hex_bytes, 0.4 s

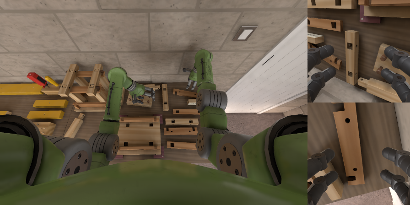R 282 704 517, 0 100 1, 31 -1 95, 66, tips 19 -41 147, 18 41 147, -18 41 147, -18 -41 147. L -40 627 346, 50 87 0, -87 50 -1, 69, tips 18 43 146, 18 -42 146, -18 -42 146, -18 43 146. Base. Head 0 63. Camera 826, 0 89 45, 100 0 0

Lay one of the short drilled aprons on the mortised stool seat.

98E70CA628157F370E7B08008008008008008008008008008008008008028037FE800800800723800800800800800800800800800800800800800800800800800
